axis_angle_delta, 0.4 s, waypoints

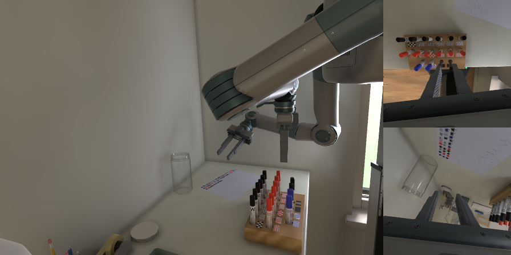R 461 -322 165, 61 60 -52, -78 57 -26, 46. L 254 -78 230, 0 -1 -100, -24 -97 0, 30. Base. Camera 476 742 530, 12 -97 -21, -99 -11 -8

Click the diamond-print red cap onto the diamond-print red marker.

right position: 0.0 0.0 0.0; rotation: -0.87 -0.49 0.01 0.1
left position: -0.5 0.7 1.5; rotation: 0.93 0.38 0.05 0.4
base: 0.0 0.0 0.0
